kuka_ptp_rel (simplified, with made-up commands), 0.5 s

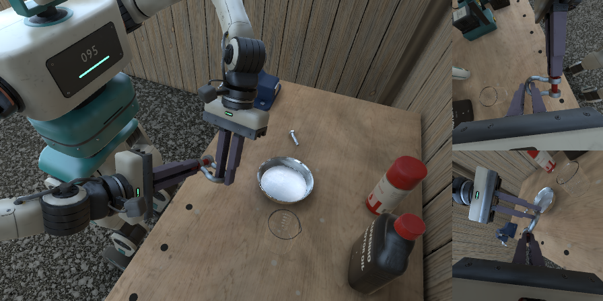R joints 129 63 -141 122 -13 20 173, 447 -92 163, 29 84 -46, 14 -51 -85, 7. L joints 117 8 -119 72 -39 56 -57, 524 -74 150, 2 -43 -90, -97 20 -12, 16. Torso joints 363. Camera 677 -383 641, -28 59 -76, 91 42 -1

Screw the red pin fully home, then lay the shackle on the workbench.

R: PTP_REL {A1 0.60, A2 -0.39, A3 -0.52, A4 0.13, A5 0.21, A6 -0.19, A7 0.03}
R: GRIP(34.2)
L: PTP_REL {A1 0.03, A2 0.01, A3 0.00, A4 0.05, A5 0.00, A6 -0.02, A7 0.02}
L: GRIP(0.4)
